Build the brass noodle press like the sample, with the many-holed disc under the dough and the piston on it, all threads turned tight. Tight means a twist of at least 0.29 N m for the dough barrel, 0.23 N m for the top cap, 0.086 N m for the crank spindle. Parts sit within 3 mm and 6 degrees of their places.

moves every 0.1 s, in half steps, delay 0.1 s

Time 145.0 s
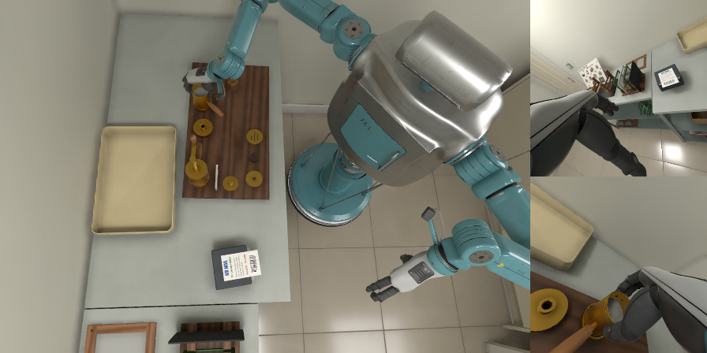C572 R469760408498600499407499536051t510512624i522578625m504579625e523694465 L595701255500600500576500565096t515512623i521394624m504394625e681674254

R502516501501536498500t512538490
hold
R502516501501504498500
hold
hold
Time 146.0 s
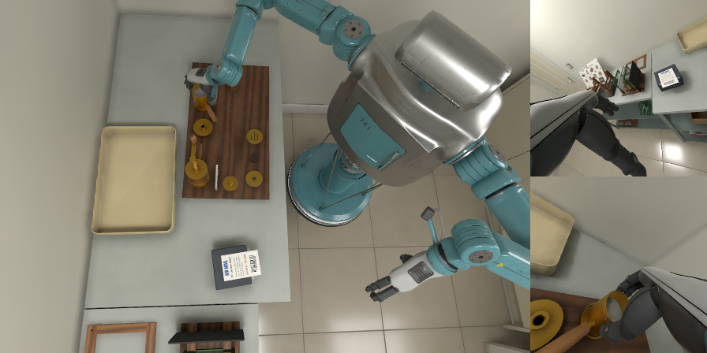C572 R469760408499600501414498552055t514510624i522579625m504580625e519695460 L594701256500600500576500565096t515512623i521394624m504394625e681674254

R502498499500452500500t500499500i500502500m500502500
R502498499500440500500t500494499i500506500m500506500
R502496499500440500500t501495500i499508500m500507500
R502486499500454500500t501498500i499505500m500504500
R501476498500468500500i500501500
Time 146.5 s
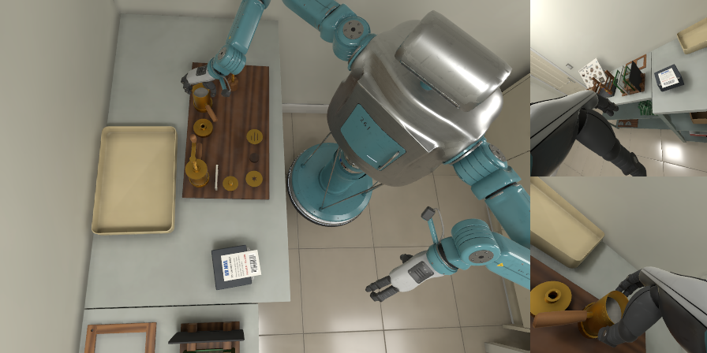C572 R469760408499600501401499515065t514505624i522586625m504586625e526693468 L594701256500600500576500565096t515512623i521394624m504394625e681674254

R504470491498470501500t500502500
R507470481498466501500t500502500
R514478463500464500500
R520488446499462498500
R526494430499462498500
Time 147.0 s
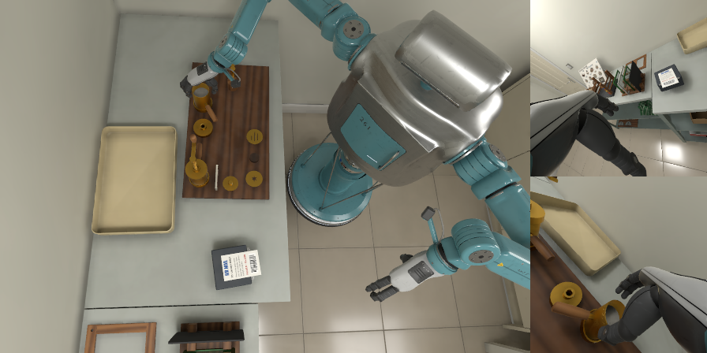C572 R471753404498600500401498484065t515506624i522587625m504587625e530691471 L595701256500600500576500565096t515512623i521394624m504394625e681674254

R530496423500462500500
R533498420500462500500
R531498418500462500500
R531500418499462498500
R531500420499462498500e466500460
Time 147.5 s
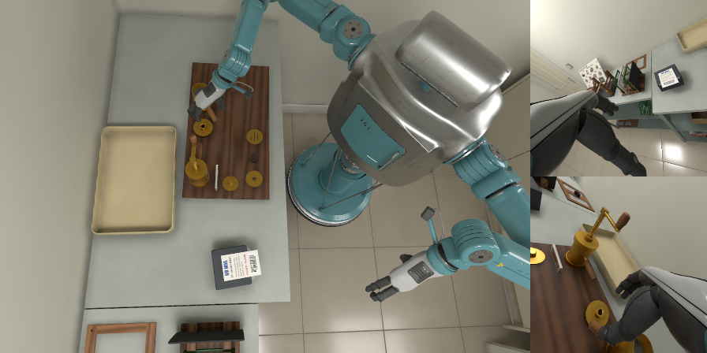C572 R478752384499600500412499452065t515507624i522587625m504587625e523693465 L594701256500600500576500565096t515512623i521394624m504394625e681674254

R531500420500460500500e469502457
R531498418500462500500e468504453
R533506420499462498500e469508449
R531504418498462501500e469502449
R531510420500462500500e471506442
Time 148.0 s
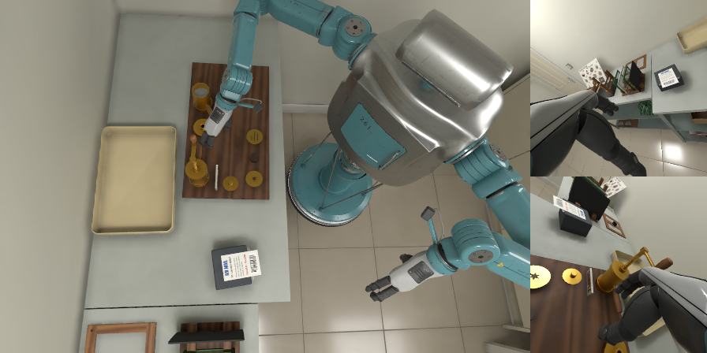C572 R487752361500600500437500422065t515507624i522587625m504587625e515694453 L594701256500600500576500565096t515512623i521394624m504394625e681673254

R531514420500462500500
R532520422499462498500
R529530427500462500500
R524540433500462500500
R523548441500460500500
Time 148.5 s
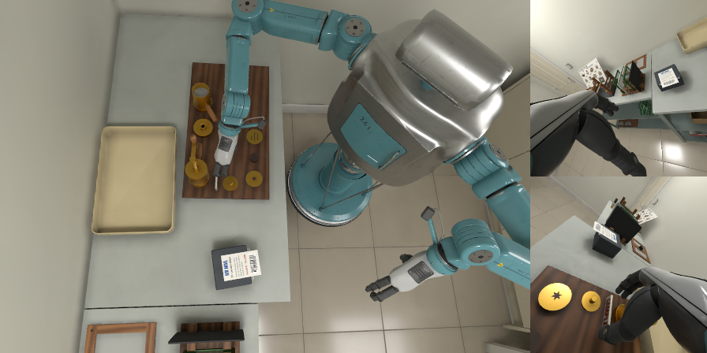C572 R495757341500600500467500406065t515507624i522587625m504587625e508697437 L594701256500600500576500565096t515512623i521394624m504394625e681674254

R517552458500460500500
R509550474498464501500
R505540488498470501500e498514478
R501528496498478501500e498506486
R499514498500488500500
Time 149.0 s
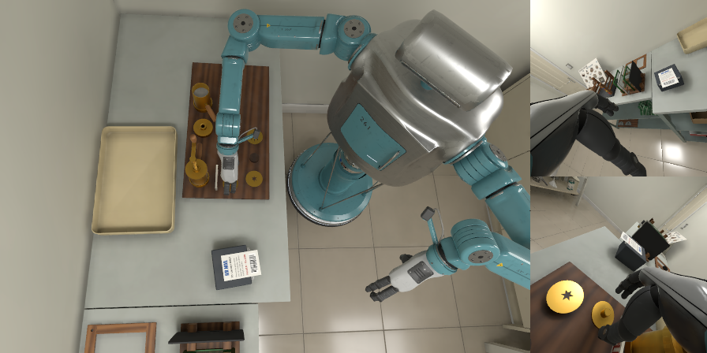C572 R499769332500600500498500400065t515507624i522587625m504587625e506702426 L594701256500600500576500565096t515512623i521394624m504394625e681674254

R500504500500496500500
hold
hold
hold
R498504501t500506500i500493500m500494500
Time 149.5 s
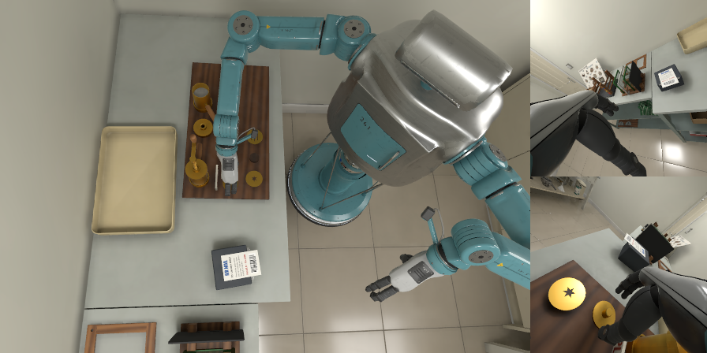C572 R498770332500600500501500400065t515507624i522587625m504587625e506703425 L594701256500600500576500565096t515512623i521394624m504394625e681674254

R498506499t500512500i500488500m500489500
R499510498t500513500i500487500m500488500
R499514498t500511500i500488500m500488500
R500518500t500508500i500496500m500495500
R500518500t500502500i500496500m500495500
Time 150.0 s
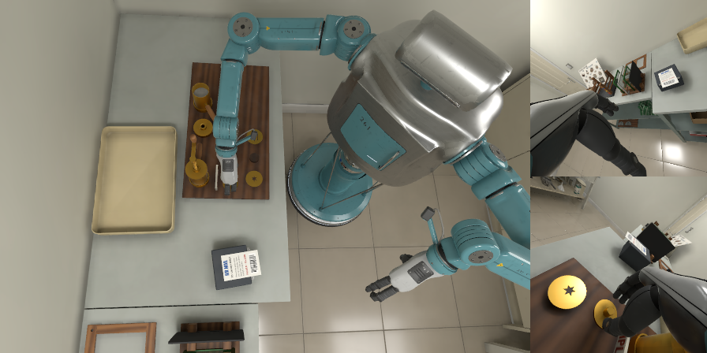C572 R498772332500600500501500400039t515520624i522573625m504574625e506704424 L594701256500600500576500565096t515512623i521394624m504394625e681674254

R500516500t500502500
R500514500m500499500
R500510500t501510498i499494499m500497499
R500506500t500501500i499500500m500499500
R500504500t500506499i500496500m500497500
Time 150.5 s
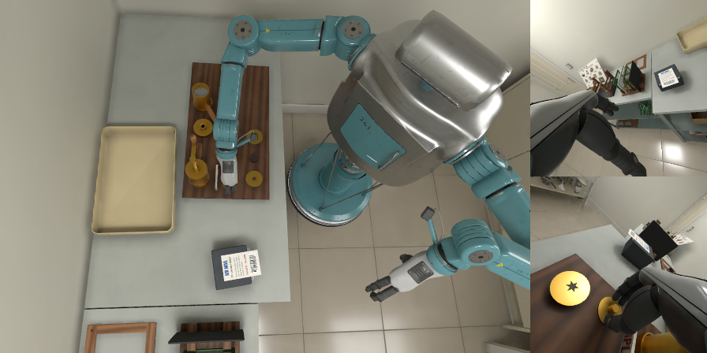C572 R498776332500600500501500400028t515525624i521568625m504569625e506705423 L594701256500600500576500565096t515512623i521394624m504394625e681674254

Rt500497501i500503501m500501501
R500500500
hold
hold
Rt500505500i500494500m500494500
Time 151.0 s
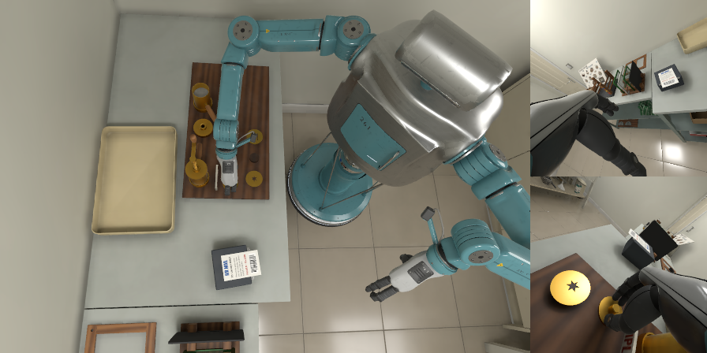C572 R498777332500600500501500400028t515526624i521569626m504569626e506706423 L594701256500600500576500565096t515512623i521394624m504394625e681674254

hold
Ri500494500m500494500
Rt500504500i500494500m500494500
Rt500503500i500494500m500494500
Rt500504500i500494500m500494500
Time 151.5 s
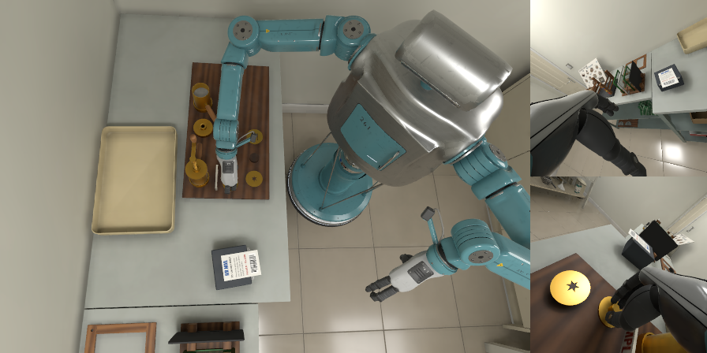C572 R498777332500600500501500400016t516531624i521562626m504562626e506706423 L594701256500600500576500565096t515512623i521394624m504394625e681674254

Rt499504500i500493499m500494499
Rt499501500i500498499m500498499
Rt500506498i500495498m501498498
Rt501513496i500493497m501496498
Rt501516494i499490496m501495497
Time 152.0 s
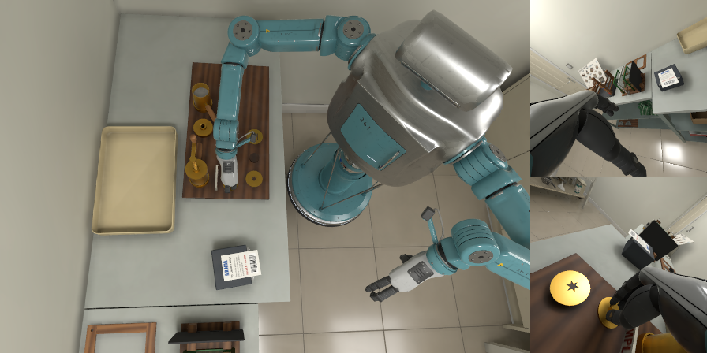C572 R498777332500600500501500400009t515533624i521557625m504557625e506706423 L594701256500600500576500565096t515512623i521394624m504394625e681674254

Rt501515495
R500488500t501510497i499493498m500495498
R500470500
R499444498
R500424500
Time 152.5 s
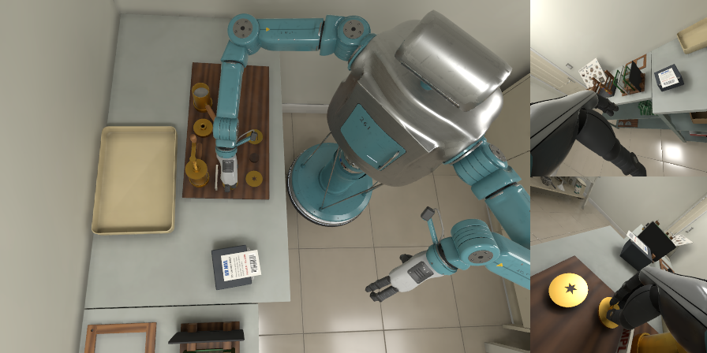C572 R498774332500600500501500400007t516534624i521556625m504558625e506705424 L594701256500600500576500565096t515512623i521394624m504394625e681674254

R500420500t501512496i500492497m500494498
R500432500t501514496i499491497
R496456514t502515495i499490496e499478513
R486476539500498500500m501494497e504482536
R478490560
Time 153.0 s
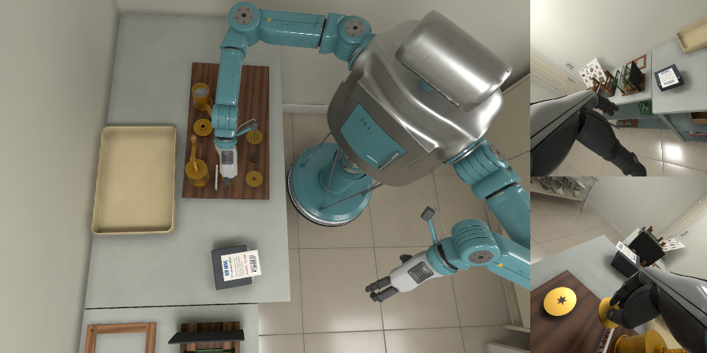C572 R497757334500600500501500400006t516535624i521556625m503557626e506698427 L594701255500600500576500565096t515512623i521394624m504394625e681674254

R476494567499498498500
R476492567499496498500
R475492565
R476494567502498499500
R476494567502498499500
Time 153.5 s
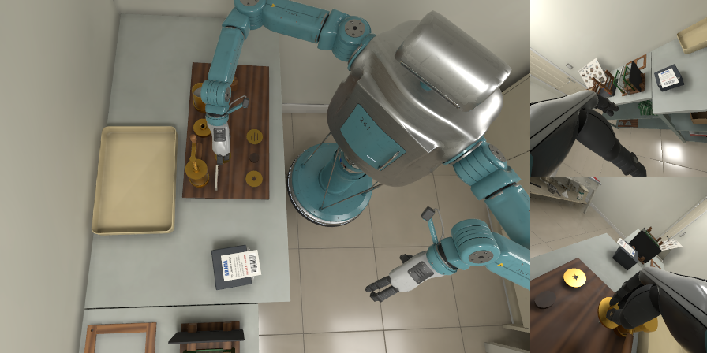C572 R491755351500600499504499400006t516535624i521555625m504557626e509696441 L594701256500600500576500565096t515512623i521394624m504394625e681674254

R475492565500496500500
R475494565
R476494567500498500500
R476494567502498499500
R475492565502496499500
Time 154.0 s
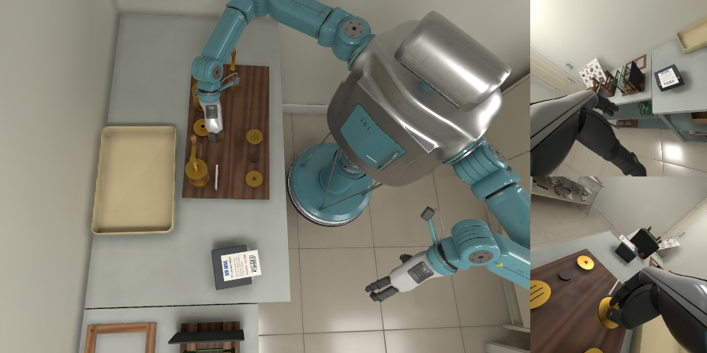C572 R485754367500600499506499400006t516535624i521555625m504557626e515695453 L594701256500600500576500565096t515512623i521394624m504394625e681674254

R475492565
R476494567500498500500
R476494567500498500500
R476494567
R475494565500498500500
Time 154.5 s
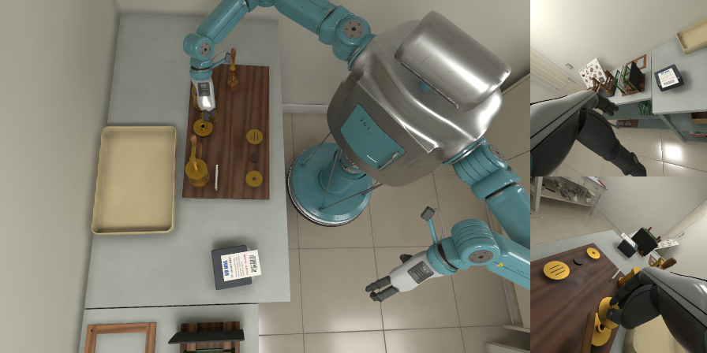C572 R479752384500600500509500400006t516535624i521555625m504557626e520694461 L594701256500600500576500565096t515512623i521394624m504394625e681674254

R475494565500496500500
R476492567
R476492567
R475492565502498499500
R483494551501498504500
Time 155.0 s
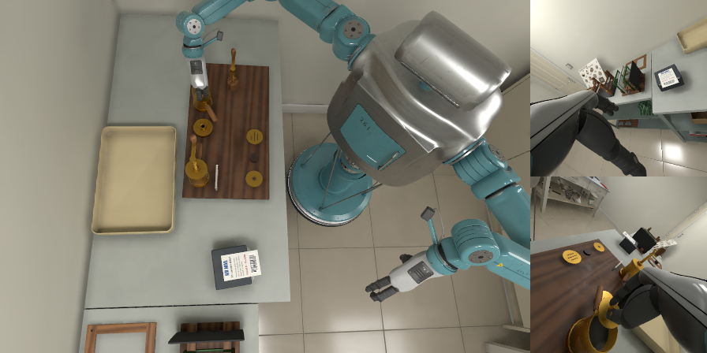C572 R472750403500600499511499401006t516535624i521555625m504557626e524693466 L594701256500600500576500565096t515512623i521394624m504394625e681674254

R493498525500498508500
R500498506499500513500
R502500499500500515500
R502500501499500513500
R502500499
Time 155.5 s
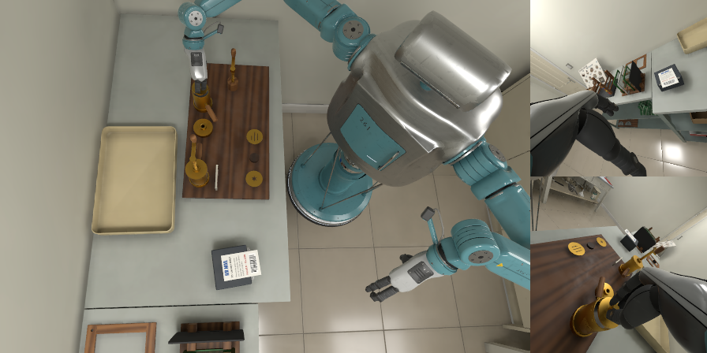C572 R470750408491600499512500401006t516535624i521555625m504557626e527691469 L594701256500600500576500565096t515512623i521394624m504394625e681674254

hold
hold
hold
hold
R500502500499500502500
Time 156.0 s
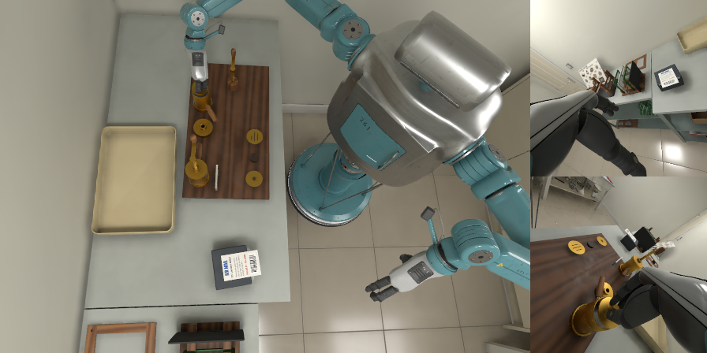C572 R470750408490599499512500401006t516535624i521555625m504557626e528691470 L594701256500600500576500565096t515512623i521394624m504394625e681674254

R500506500497500505500
R502510499
R502510499
R502508499499500498500
R502506501500500494500
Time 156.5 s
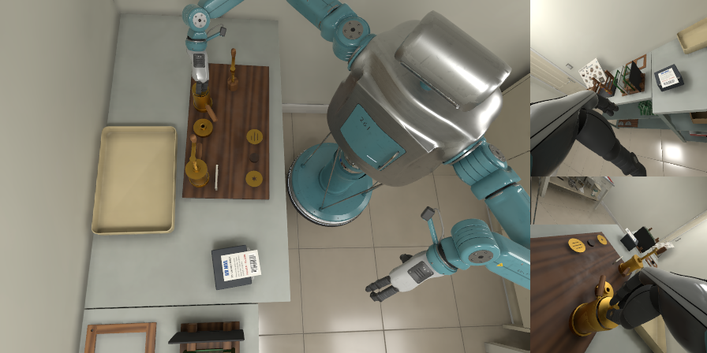C572 R470752408488599498512499401006t516535624i521555625m504557626e529691470 L594701256500600500576500565096t515512623i521394624m504394625e681674254

R500508500502500485500
R496510499502500479500
R494512500503500482500
R496512499502500491500
R498512499
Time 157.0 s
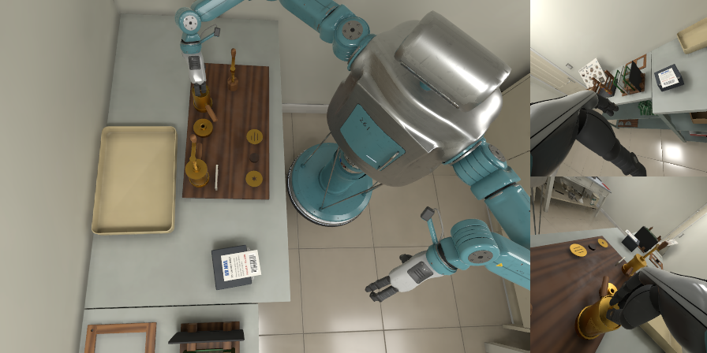C572 R470754408500600499512499401006t516535624i521555625m504557626e525693466 L594701255500600500576500565096t515512623i521394624m504394625e681674254

R500510500
hold
hold
hold
R500498500t501508498i500496499m500497499
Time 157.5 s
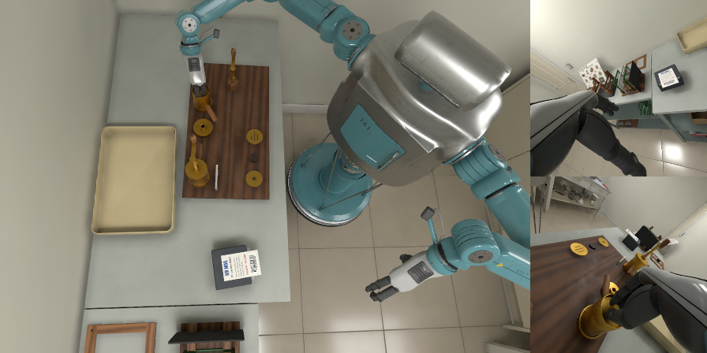C572 R470756408501600499512499401006t516535624i521555625m504557626e524693465 L594701256500600500576500565096t515512623i521394624m504394625e681674254

R500496500t499500500i500499500m500499500
R500490500t500499500i500501500m500501500
R500484500t500498500i500501500m500502500
R500478500i500502499m500502499
R500476500t500496500i500507500m500506500
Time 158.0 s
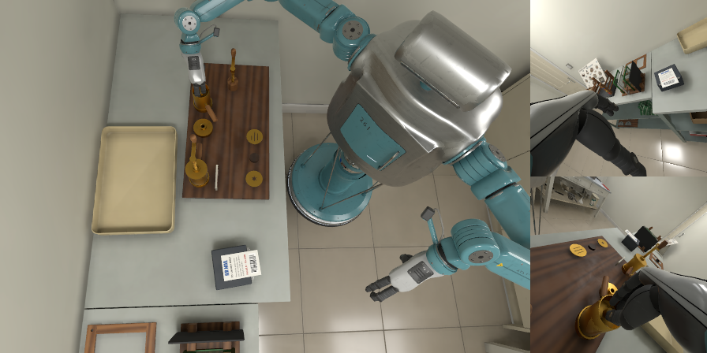C572 R470754408501600499512499401010t516533624i521557626m504559626e524693466 L594701256500600500576500565096t515512623i521394624m504394625e681674254

R500484500501500498500t500497500i500507500m500506500
Rm500504500
hold
hold
hold
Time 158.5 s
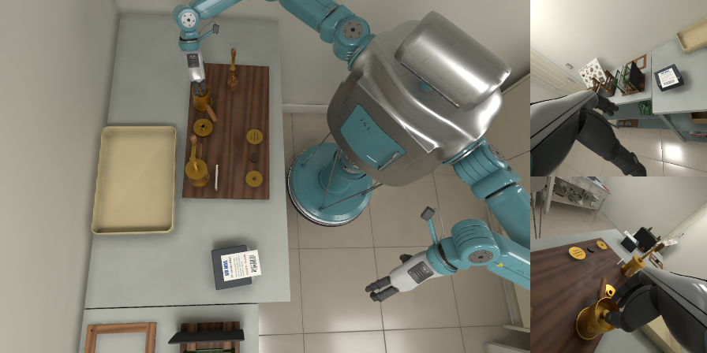C572 R470751408502600500512500401019t516530624i521564625m504564626e524693466 L594701256500600500576500565096t515512623i521394624m504394625e681674254

R500492492500492500500t499495500i500505500m500505500
R501484481500482500500t499489500i500511500m500511500
R502482464498472501500t500485500i500515500m500515500
R502488448500466500500t500483500i500517500m500517500
R504496432500462500500t500482500i500518500m500517500
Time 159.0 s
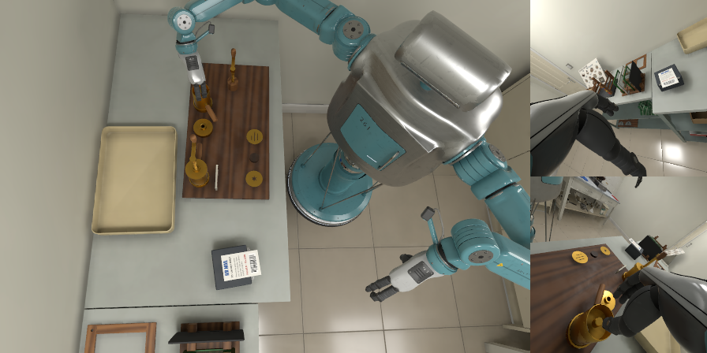C572 R470748403502600499526499403044t515518624i521576626m504577626e521693462 L594701256500600500576500565096t515512623i521394624m504394625e681674254

R504504426500462500500t500483500i500517500m500516500
R504522432499462502500
R503542443499462502500
R503562460500462500500
R502572472500462500500
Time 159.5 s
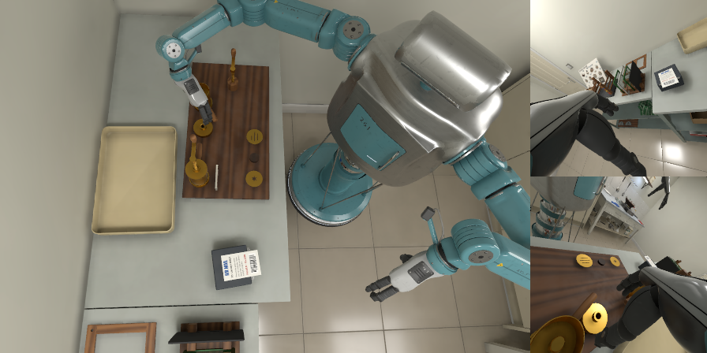C572 R471752388501600499555499416082t515498625i522596626m504595626e511698446 L594701256500600500576500565096t515512623i521394624m504394625e681674254

R500570485500462500500
R500560492500462500500
R501544496500470500500
R499528498501478502500
R501514502501488502500
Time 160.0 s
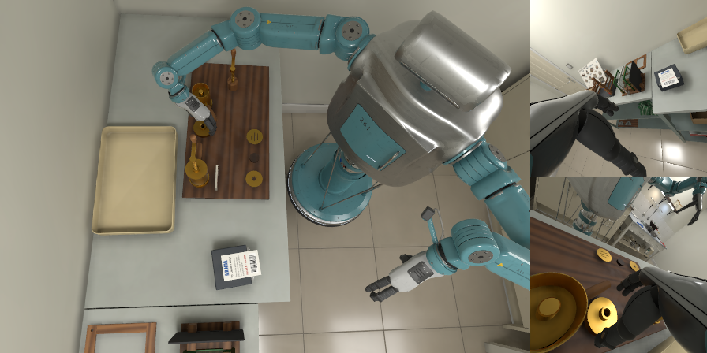C572 R471769383502600499580498440083t515498625i522596626m504595626e507706430 L594701255500600500576500565096t515512623i521394624m504394625e681674254

hold
hold
hold
hold
R499512498
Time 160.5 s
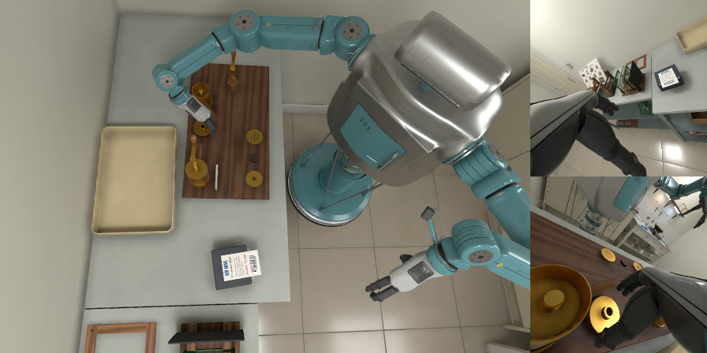C572 R471770384501600499582499442083t515498625i522596626m504595626e507707429 L594701256500600500576500565096t515512623i521394624m504394625e681674254

R499524498e499504490
R500534500
R498534501
R500530500
R500518500
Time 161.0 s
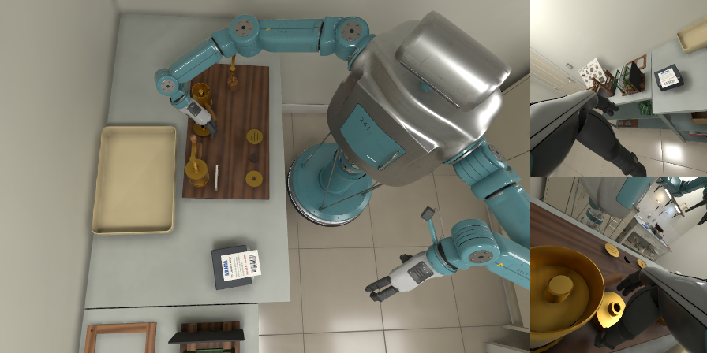C572 R471776384501600499582499442083t515498625i522596626m504595626e507709426 L594701256500600500576500565096t515512623i521394624m504394625e681674254

R500508500
hold
hold
hold
R500500500t500505500i500495500m500495500
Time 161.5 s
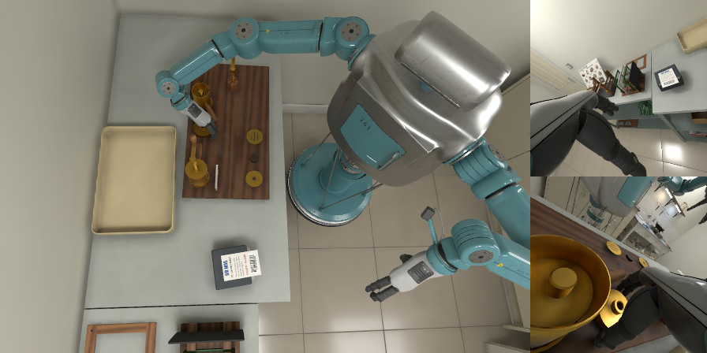C572 R471778383501600499582499442083t515498625i522596626m504595626e507710425 L594701256500600500576500565096t515512623i521394624m504394625e681674254

Rt500511500i500490500m500489500
Rt500511500i500489500m500489500
Rt500511500i500489500m500488500
Rt500499500i500501500m500499500
Rt501512500i499494500m501497499
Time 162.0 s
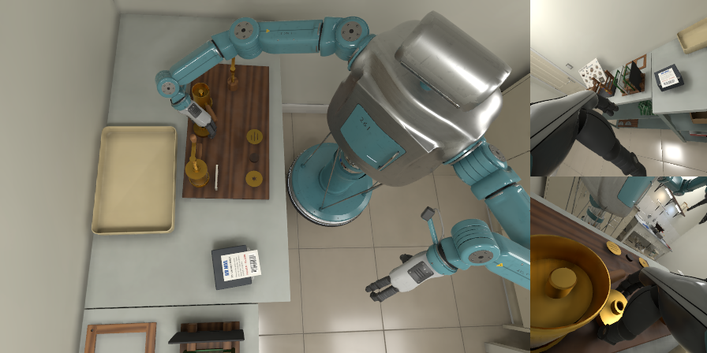C572 R471778383501600499582499442064t515507625i522586626m504585626e507710425 L594701256500600500576500565096t515512623i521394624m504394625e681674254

Rt501527497i499485499m501493498
Rt502537493i499477497m501488497
R500490500
R500474500t503536492i499476496m500485497
R500448500t503536493
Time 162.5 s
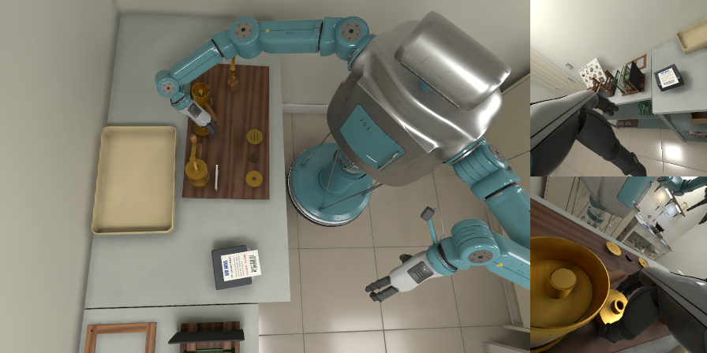C572 R471777383501600500582499442061t515509625i521586626m504585625e507710425 L594701256500600500576500565096t515512623i521394624m504394625e681674254

R500422500
R500406500
R500402500501500502500e499456525
R500414500e499460517
R502434499
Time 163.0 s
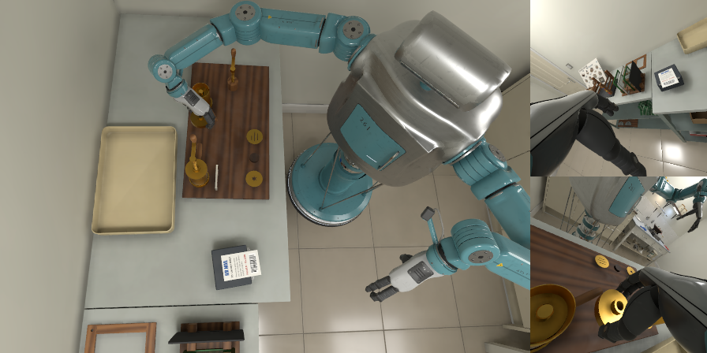C572 R471756383500600500582500442061t515508625i521585625m504584625e507701432 L594701256500600500576500565096t515512623i521394624m504394625e681674254

R500460508500494500500
R498482523500482500500
R496494537499474498500
R497498540499470498500
R497500540502470499500
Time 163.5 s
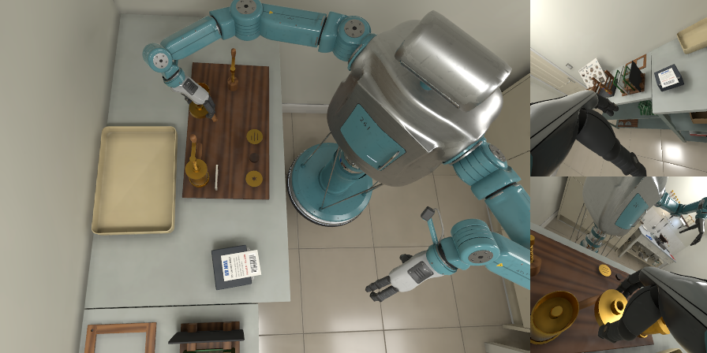C572 R471749389500600499589499454061t515508625i521585625m504584625e507697432 L594701256500600500576500565096t515512623i521394624m504394625e681674254

R498500538502472501500
R498500538500472500500
R497500540500472500500
R497500540500470500500
R497498540500470500500e499490502
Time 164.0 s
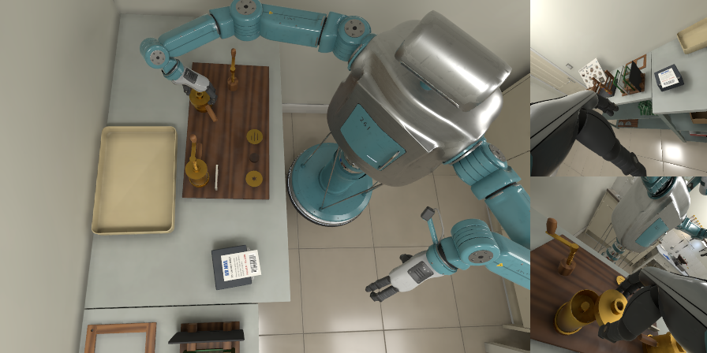C572 R470750399500600499598500478061t515508625i521585625m504584625e506697432 L594701256500600500576500565096t515512623i521394624m504394625e681674254

R497498540500472500500e499482504
R497498540502472499500e501478504
R499500532502478499500t501537492i500477497m501487498e501482504
R498504515
R499508502
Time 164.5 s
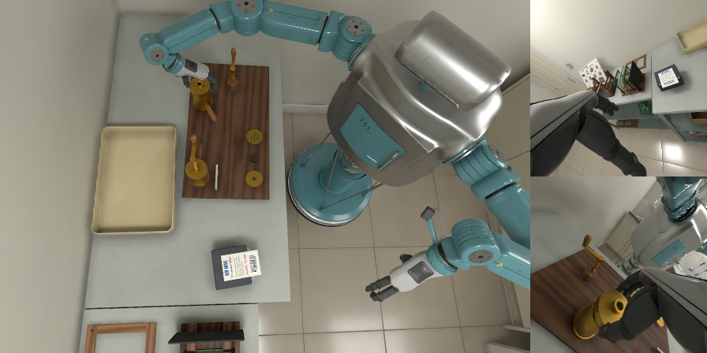C572 R469750409501600500600499501061t515508625i522585625m504585625e506693433 L594701256500600500576500565096t515512623i521394624m504394625e681674254

R500508500
R500506500499500498500
hold
Rt504536493
hold
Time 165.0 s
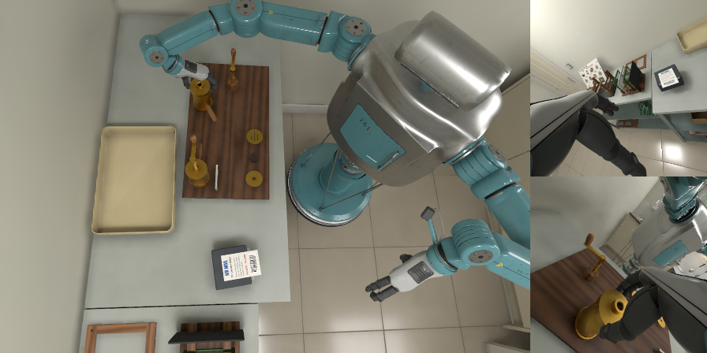C572 R469751409502600500600498501061t514509625i522585625m504585625e506694432 L594701256500600500576500565096t515512623i521394624m504394625e681674254

hold
hold
R502502499501498502500
R502506499501498504500
R502508499
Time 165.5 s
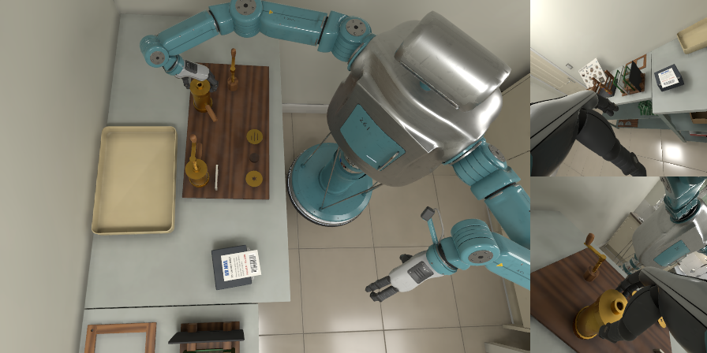C572 R469752408501600500600499502061t515509625i522585625m504585625e506694432 L594701256500600500576500565096t515512623i521394624m504394625e681674254

R500508500
R500510500
R500510500t504537493i498477497
R500512500
R500512500
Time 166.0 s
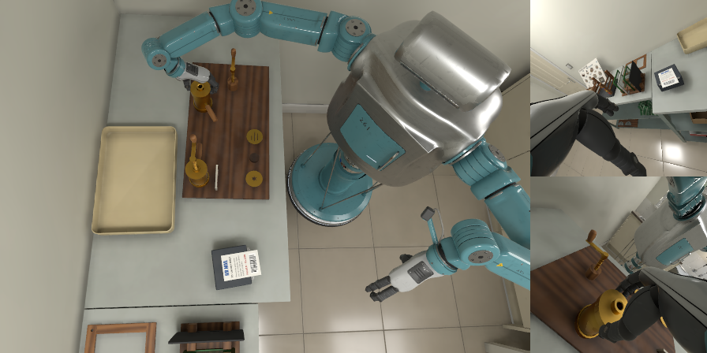C572 R469754408500600500600500502061t515509625i522585625m504585625e506695433 L594701256500600500576500565096t515512623i521394624m504394625e681674254

hold
hold
hold
R500508500500516500500
R500510500500536500500
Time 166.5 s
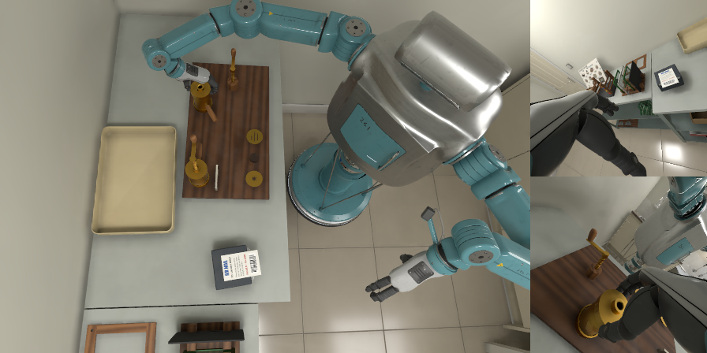C572 R469755408500600500600500501061t516508625i521585625m504585625e506696432 L595701256500600500576500565096t515512623i521394624m504394625e681674254

R502510499500568500500
R502510499500596500500
R502510499500612500500e535496592
R502510499500616500500e546490603
R502510499500616500500e557490604
